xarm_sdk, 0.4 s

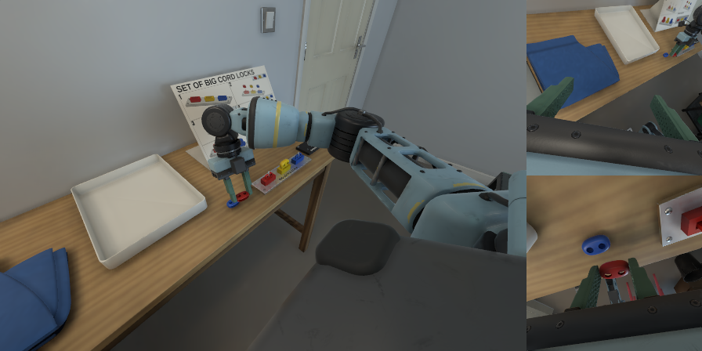R 519 -295 828, -33 5 -94, -16 -99 0, 40. L 456 323 1089, 48 -59 -65, -65 -74 19, 110. Base. Head -46 40. Camera 203 -60 1224, 53 -55 -64, -72 -70 0
right.set_servo_cartesian([518.7, -295.4, 828.2, 179.9, 19.5, -9.2])
right.set_gripper_position(312)
left.set_servo_cartesian([455.5, 322.6, 1089.3, 163.5, -47.6, -29.1])
left.set_gripper_position(850)
base.move(0.0, 0.0, 0.0)
head.move(-45.7, 40.2)

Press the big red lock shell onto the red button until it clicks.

right.set_servo_cartesian([518.6, -316.5, 872.0, 180.3, 3.8, -7.1])
right.set_gripper_position(235)
left.set_servo_cartesian([455.1, 322.3, 1089.7, 163.5, -47.7, -29.1])
